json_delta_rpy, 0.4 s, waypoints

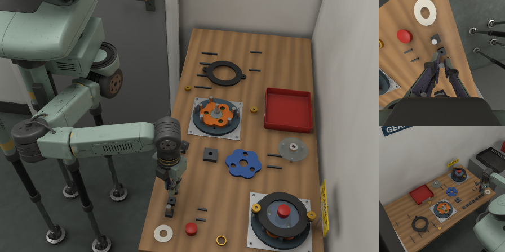R 513 -309 93, 0 0 -100, -90 43 0, 11. Base. Camera 666 -957 1140, -10 65 -76, 99 15 0

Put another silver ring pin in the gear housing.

{"arm": {"position": {"x": 21.0, "y": 66.6, "z": 24.9}, "rotation": {"roll": 0.1, "pitch": -0.4, "yaw": 0.0}, "grip": 0.00}, "base": {"forward": 0.6, "left": 0.5, "turn_left": 0.0}}
